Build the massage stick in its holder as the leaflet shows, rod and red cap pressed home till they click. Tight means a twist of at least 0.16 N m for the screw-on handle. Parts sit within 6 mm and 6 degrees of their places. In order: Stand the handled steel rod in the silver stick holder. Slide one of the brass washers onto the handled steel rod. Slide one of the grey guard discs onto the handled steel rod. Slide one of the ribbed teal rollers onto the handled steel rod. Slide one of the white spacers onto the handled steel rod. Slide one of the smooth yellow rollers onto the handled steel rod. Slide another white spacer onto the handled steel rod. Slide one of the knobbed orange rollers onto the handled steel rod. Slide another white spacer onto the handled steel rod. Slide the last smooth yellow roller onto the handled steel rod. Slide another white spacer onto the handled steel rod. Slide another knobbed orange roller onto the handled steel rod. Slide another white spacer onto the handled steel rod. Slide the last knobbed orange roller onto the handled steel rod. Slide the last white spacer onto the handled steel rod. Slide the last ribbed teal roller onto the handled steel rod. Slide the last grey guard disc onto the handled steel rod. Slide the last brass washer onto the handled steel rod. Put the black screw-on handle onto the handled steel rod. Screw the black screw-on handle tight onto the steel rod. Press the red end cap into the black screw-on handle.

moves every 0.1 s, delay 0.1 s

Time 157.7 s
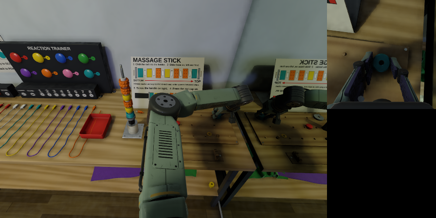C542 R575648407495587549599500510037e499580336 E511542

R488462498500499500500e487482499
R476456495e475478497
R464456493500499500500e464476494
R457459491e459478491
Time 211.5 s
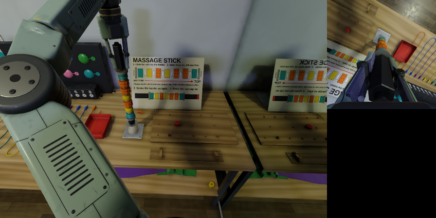C542 R459562383500600500405500469027e445538302 E511542

R500501500500554500500
R500501500500554500500
R500501500500555500500
R500501500500554500500
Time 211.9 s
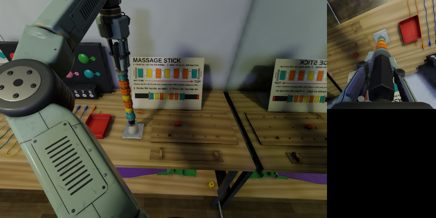C542 R459562383500600500412500547027e445540303 E511542

R500501500500554500500
R500501500500555500500e499501500
R500501500500555500500
R500501500500553500500e500500499
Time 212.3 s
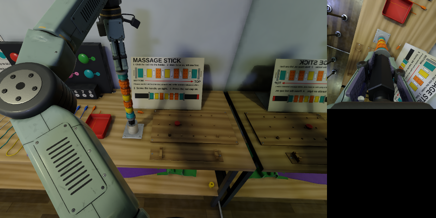C542 R459562383500600500474500596027e445541304 E511542

R500501500500553500500
R500501500500555500500e499500499
R500501500500554500500
R500501500500554500500e499500499
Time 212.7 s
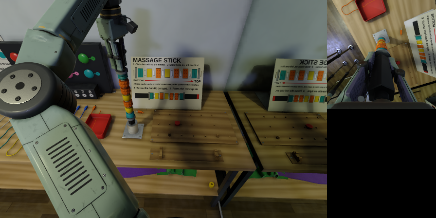C542 R459562383500600500551500586027e445541304 E511542

R500501500500555500500
R500501500500554500500e500499499
R500501500500536500500
R500501500500515500500
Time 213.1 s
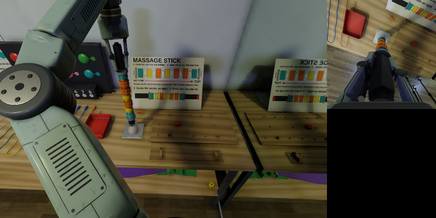C542 R459562383500600500597500524027e444541303 E511542

hold
hold
R500501500500500500513
hold
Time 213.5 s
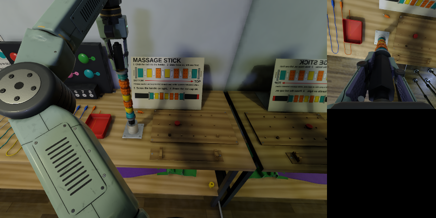C542 R459562383500600500599500511027e444541303 E511542

hold
hold
hold
hold
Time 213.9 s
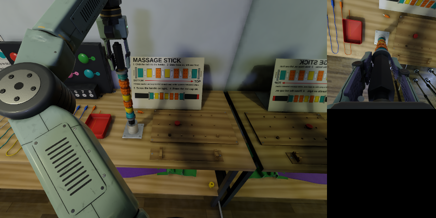C542 R459562383500600500599500511040e444541303 E511542

R500499500500491500500
R500499500500471500500
R500500500500454500500
R500500500500446500500
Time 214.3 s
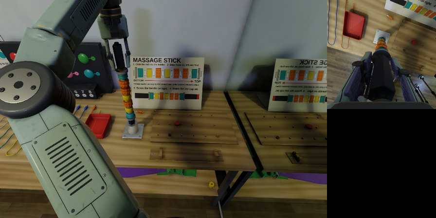C542 R459562383500600500593500538040e445541303 E511542

R500500500500445500500
R500500500500446500500
R500500500500447500500
R500500500500446500500
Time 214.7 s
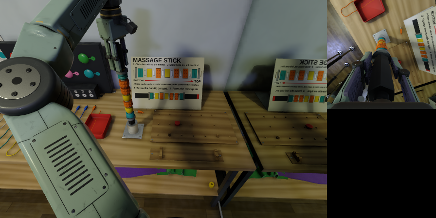C542 R459562383500600500537500593040e445539302 E511542

R500499500501446500500
R500500500501447500500
R500500500500446500500
R500500500500445500500
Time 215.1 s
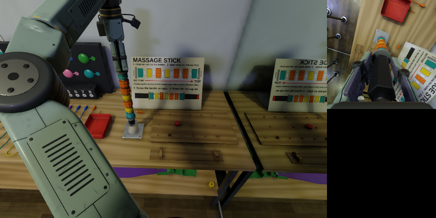C542 R459562383500600500459500591040e446536301 E511542

R500500500500445500500
R500500500500446500500
R500499500500446500500e504489495
R500500500500446500500
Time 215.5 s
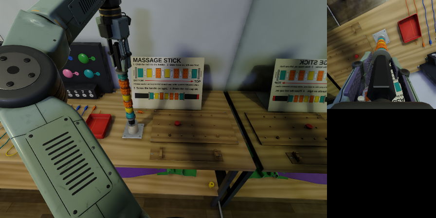C542 R459562383500600500406500533040e447533300 E511542

R500500500500445500500e500499498
R500500500500446500500
R500500500500446500500e500499499
R500500500500446500500e498502500
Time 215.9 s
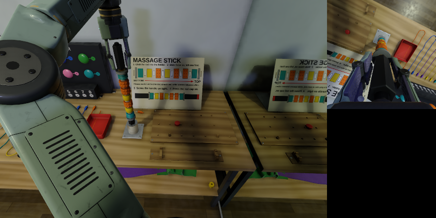C542 R459563383500600499411500455040e448531299 E511542

R500500500500446500500
R500501500500446500500e500501500
R500499500500446500500e499502500
R500500500500446500500
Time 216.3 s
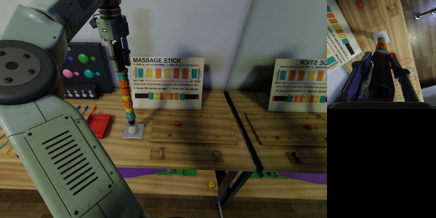C542 R459562383500600500471500404040e447531299 E511542

R500500500500446500500e499501500
R500500500500446500500
R500500500500454500500
R500499500500475500500
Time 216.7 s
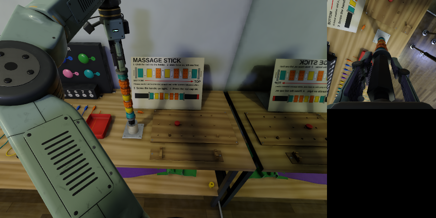C542 R459562383500600500548500412040e447531298 E511542

hold
R500501500500499500500
R500501500
hold
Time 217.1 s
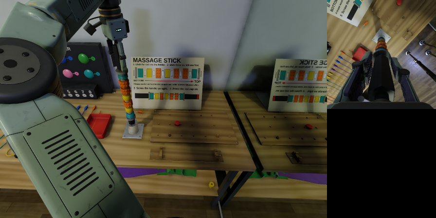C542 R459563383500600500559500420040e448530298 E511542

R500500500500500500460
R500500500
hold
hold
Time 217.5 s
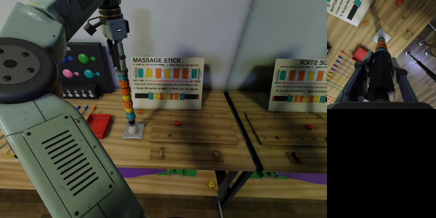C542 R459563383500600500560500420030e448530298 E511542

hold
hold
hold
hold
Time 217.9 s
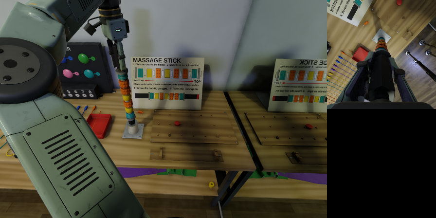C542 R459563383500600500559500420027e448530298 E511542

R500500500500509500500
R500500500500529500500
R500500500500546500500
R500500500500554500500
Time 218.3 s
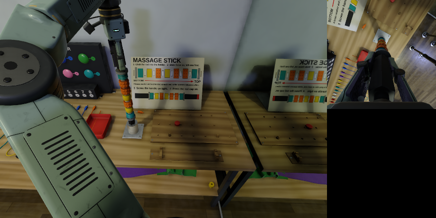C542 R459563383500600500535500406027e447531298 E511542

R500500500500555500500
R500500500500553500500
R500500500500555500500
R500500500500554500500
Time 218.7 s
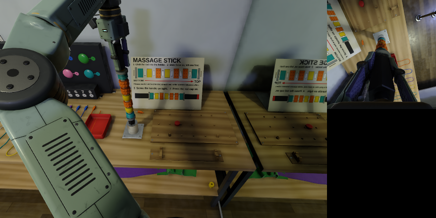C542 R459563383500600500457500410027e446534300 E511542

R500500500500554500500
R500500500500554500500
R500500500500555500500
R500500500500554500500
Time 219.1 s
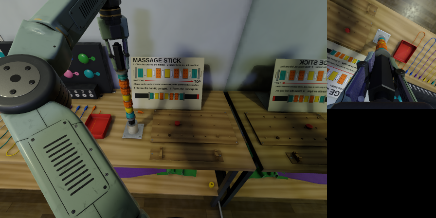C542 R459563383500600500405500469027e445537301 E511542

R500500500500554500500
R500500500500554500500
R500500500500555500500
R500500500500554500500
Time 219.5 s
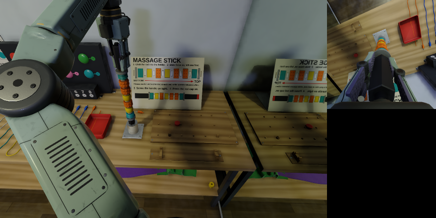C542 R459563383500600500412500547027e445540303 E511542

R500500500500554500500
R500500500500555500500
R500500500500555500500e499501500
R500500500500555500500
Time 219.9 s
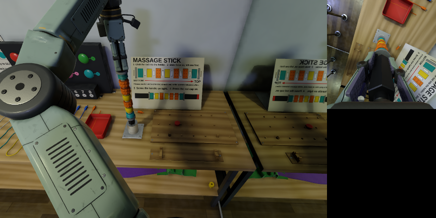C542 R459563383500600500473500596027e444542304 E511542

R500500500500555499500e500499499
R500500500500554500500
R500500500500553500500
R500500500500553500500e500500500
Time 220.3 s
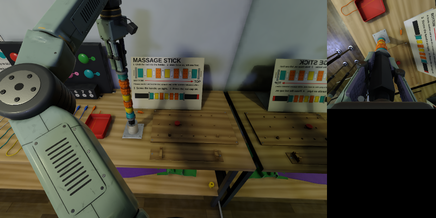C542 R459563383500600500551500586027e444542303 E511542

R500500500500555500500
R500500500500554500500e500499500
R500500500500545500500
R500500500500525500500
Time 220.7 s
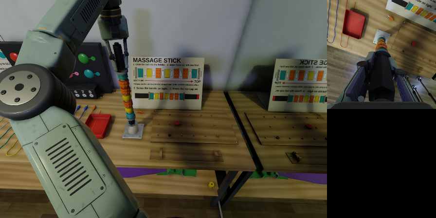C542 R459563383500600500597500525027e444542303 E511542

hold
hold
R500500500500500500513
hold
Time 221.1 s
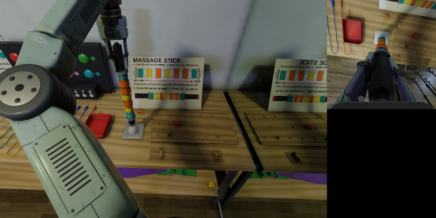C542 R459563383500600500599500511027e444542304 E511542

hold
hold
R500500500500499500500
R500500500500482500500
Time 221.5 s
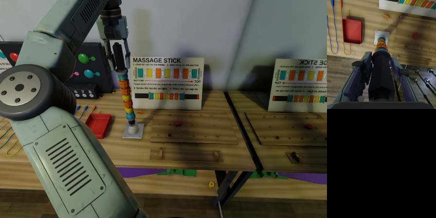C542 R459563383500600500599500511040e444542304 E511542

R500500500500461500500
R500500499500449500500
R500500499500445500500
R500500500500446500500
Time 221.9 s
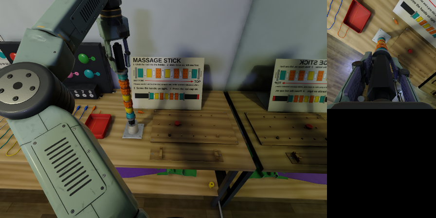C542 R459563383500600500577500564040e444541303 E511542

R500500501500446499500e503491497
R500500500500446500500
R500500499500446500500
R500500500500446500500
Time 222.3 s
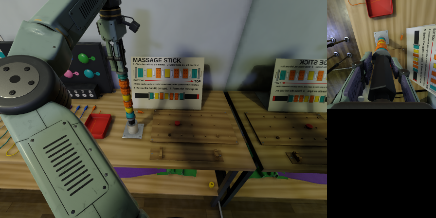C542 R459563383500600500507500600040e445538301 E511542

R500500500500447500500
R500500500500445500500
R500499500500446500500
R500500500500446500500
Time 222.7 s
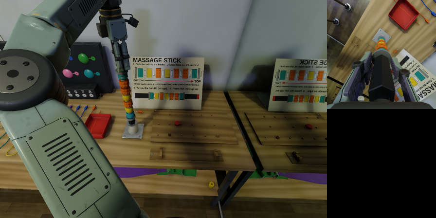C542 R459563383500600500433500575040e446535300 E511542

R500500500500445500500
R500500500500446500500
R500500500500445500500
R500500500500446500500e499499499
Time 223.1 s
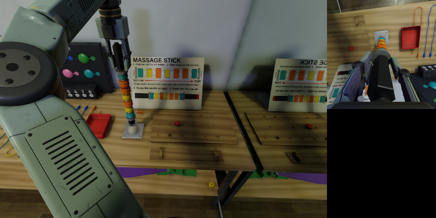C542 R459563383500600500400500503040e447532299 E511542

R500499500500447500500
R500500500500446500500e499502501
R500500500500445500500
R500501500500446500500
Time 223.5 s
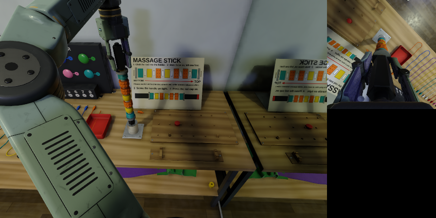C542 R459563383500600500429500430040e447532299 E511542

R500499500500447500500e499501500
R500499500500446500500
R499501500500446500500e499500499
R500500500500445500500e498503500
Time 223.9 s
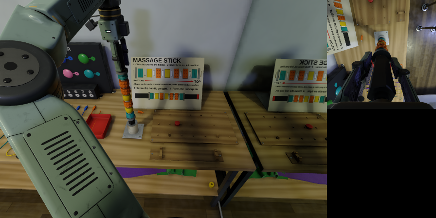C542 R459563383500600500501500400040e447531298 E511542

R500500500500448500500
R500500501499463500500
hold
R500500500500497500500
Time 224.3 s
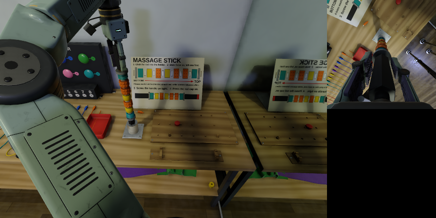C542 R459563383500600500559500419040e447531298 E511542

hold
hold
R501500500500501500460
hold
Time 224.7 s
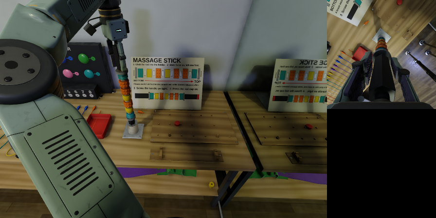C542 R459563383500600500560500420040e448531298 E511542

hold
hold
hold
hold
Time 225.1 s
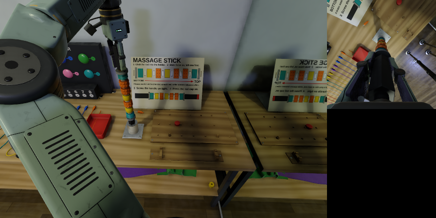C542 R459563383500600500559500419028e448531298 E511542

hold
hold
R500500500500501500500
R500500500500517500500
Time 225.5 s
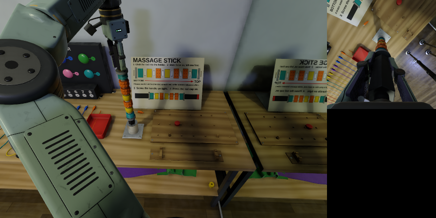C542 R459563383500600500559500419027e448531298 E511542

R500500500500538500500
R500500500500549500500
R500500500500551500500
R500500500500552500500
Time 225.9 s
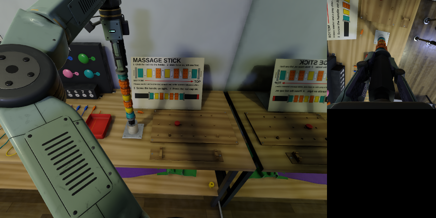C542 R459563383500600500508500400027e447533299 E511542

R500500500500553500500
R500500500500552500500
R500500500500552500500
R500500500500551500500
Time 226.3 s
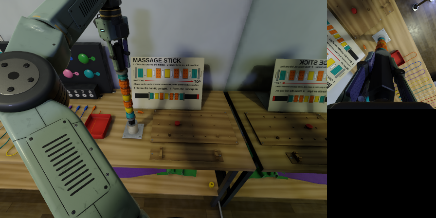C542 R459563383500600500436500423027e446536301 E511542

R500500500500553500500
R500500500500553500500
R500500500500552500500
R500500500500552500500
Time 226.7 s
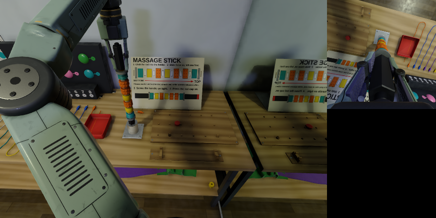C542 R459563383500600500401500490027e445538302 E511542

R500500500500552500500
R500501500500553500500
R500501500500553500500
R500501500500552500500
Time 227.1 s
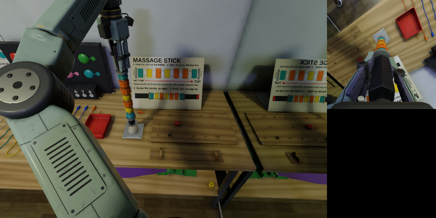C542 R459563383500600500422500562027e444541303 E511542

R500501500500553500500
R500501500500553500500e500501501
R500501500500552500500
R500501500500543500500
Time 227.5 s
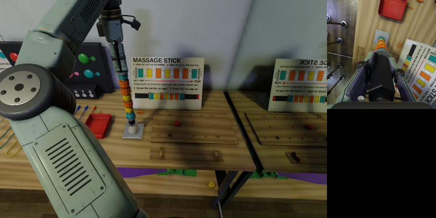C542 R459563383500600500488500599027e444542303 E511542

R500501500500533500500e500498500
R500500500500524500500
R500500500500519500500
R500500500500515500500
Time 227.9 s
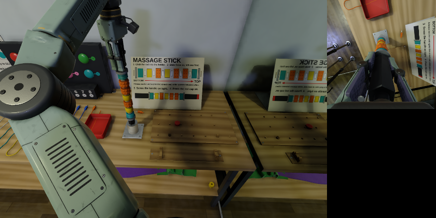C542 R459563383500600500533500594027e444542303 E511542

R500500500500511500500
R501500500500507500500
hold
hold
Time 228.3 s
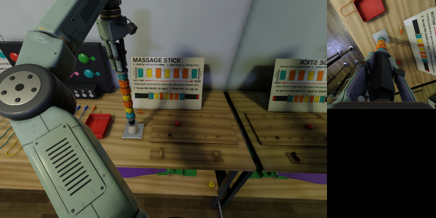C542 R459563383500600500545500589027e444542304 E511542

R500500500500501500513
hold
hold
hold
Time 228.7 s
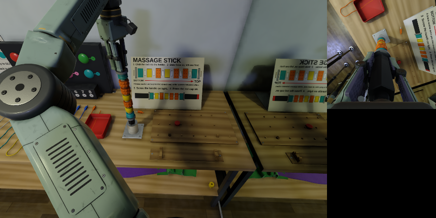C542 R459563383500600500546500589034e444542304 E511542

R501500499
R513500493
R529500485
R543501478
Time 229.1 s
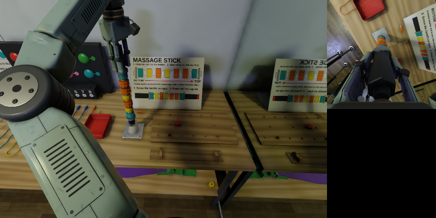C542 R463563381500600500546500589040e444542303 E511542

R552502474
R549512482500503501500
R540526494501506503500
R532541507502509505500
